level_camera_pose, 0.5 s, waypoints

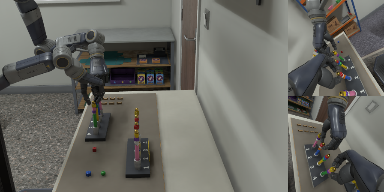R -220 523 1189, 0 100 -1, 78 0 63, 18, tips 15 30 125, 24 63 125, 7 64 126, -10 41 64, -21 40 57. L -221 524 1299, 0 100 0, -17 0 99, 17, tips 15 -31 124, 24 -63 125, 6 -63 125, -10 -40 62, -21 -39 56. Base. Camera 1462, -1 39 92, 100 3 0
R445631547500600499578500563018t500500500i500500500m500500500r500500500l500500500 L445631575500600500483500599017t500500500i500500500m500500500r500500500l500500500 B500500500

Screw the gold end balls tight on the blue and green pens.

R445631547500600500499500600019r500500502l500500502 L445631575500600500412500548017r500499503l500500503 B499500500
